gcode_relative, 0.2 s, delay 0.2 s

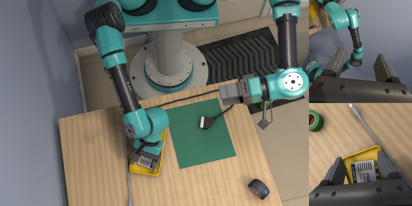R 849 -132 62, 57 -25 -79, -40 -92 0, 70. L 740 133 382, 2 -97 -24, 14 -24 96, 66. Camera 1166 -47 1358, -39 -3 -92, 5 100 -5

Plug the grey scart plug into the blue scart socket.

T1 G91 G1 X-10.9 Y4.9 Z27.6
